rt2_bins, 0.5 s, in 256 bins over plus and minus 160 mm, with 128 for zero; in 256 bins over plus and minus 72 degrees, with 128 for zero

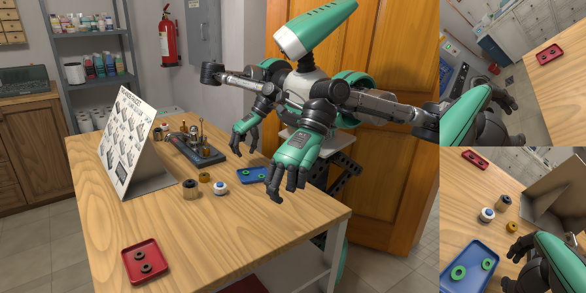R 403 71 78, -1 1 -100, 98 -22 -1, 30, tips 15 24 124, 24 70 125, 7 70 126, -10 40 66, -22 39 59. L 545 428 172, 1 0 -100, -98 -21 -1, 40, tips 14 -19 124, 24 -74 125, 7 -74 125, -10 -41 66, -21 -39 59. Base. Camera 904 801 519, -43 -79 -43, -87 49 -3

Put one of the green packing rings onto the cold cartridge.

0 119 181 103 128 129 130 174 128 128 128 128 128 128 128 128 128 128 128 128 128 128 128 128 128 128 128 128 128 148 128 128 128 128 128 128 128 128 128 128 128 128 128 128 128 128 128 128
